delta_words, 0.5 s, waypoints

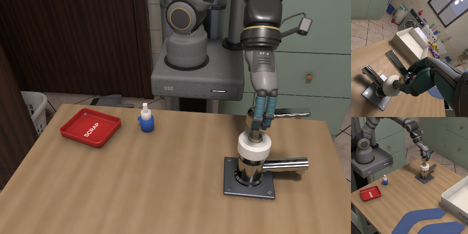R 139 349 426, 0 100 0, -14 0 -99, 31, tips 13 19 104, 18 62 105, 2 63 105. Camera 516, -2 63 77, 100 3 0

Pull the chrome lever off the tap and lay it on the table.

R right 2 up 15 away 19 ccw 1 tipright 1 close 15t502529490i499481494m502487496
